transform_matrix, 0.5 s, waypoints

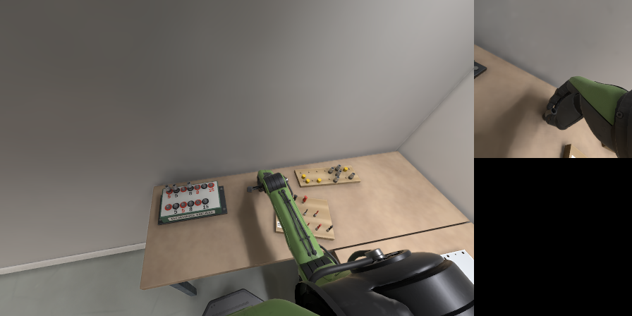R 529 -265 33, 3 -1 -100, 96 -29 3, 8, tips 15 36 124, 24 60 125, 6 59 125, -10 40 65. Base. Head -17 49. Camera 125 -23 755, 63 -20 -75, -30 -96 0
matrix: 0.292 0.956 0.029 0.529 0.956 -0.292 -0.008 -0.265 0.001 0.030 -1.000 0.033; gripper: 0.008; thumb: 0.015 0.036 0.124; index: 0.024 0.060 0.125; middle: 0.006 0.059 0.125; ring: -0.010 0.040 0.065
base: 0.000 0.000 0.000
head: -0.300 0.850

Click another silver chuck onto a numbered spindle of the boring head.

matrix: 0.305 0.952 0.028 0.529 0.952 -0.305 -0.009 -0.265 0.000 0.030 -1.000 0.061; gripper: 0.000; thumb: 0.016 0.046 0.121; index: 0.023 0.054 0.124; middle: 0.006 0.053 0.123; ring: -0.010 0.040 0.059
base: 0.000 0.000 -0.001
head: -0.297 0.850
